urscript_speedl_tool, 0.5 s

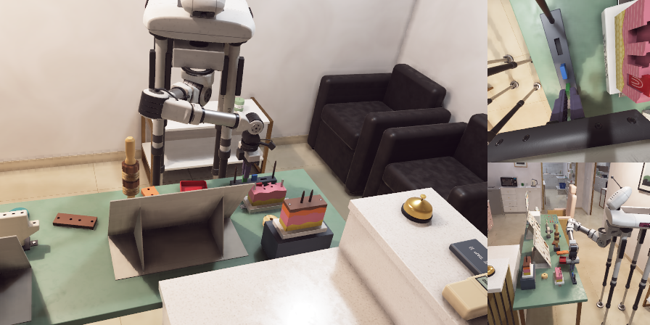R 128 1006 1455, 0 100 0, 35 0 -94, 7. Base. Camera 1061, 7 55 83, 99 -12 0

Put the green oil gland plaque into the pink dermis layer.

speedl(in_tool([0.039, 0.110, -0.118, 0.00, 0.00, 0.00]), a=5)
rq_move(255)
set_base([0.000, 0.000, 0.000])
